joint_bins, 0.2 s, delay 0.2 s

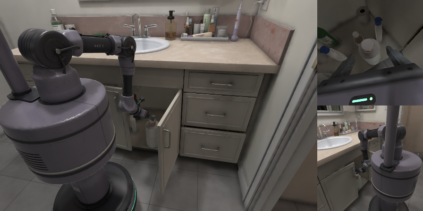R joints 13 95 97 15 -62 16, 500 -98 324, 65 -12 -75, -18 -98 0, 92. Torso joints 12. Camera -365 -531 1043, 78 31 -55, 35 -94 -3

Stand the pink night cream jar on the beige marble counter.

127 141 99 121 151 121 213 128
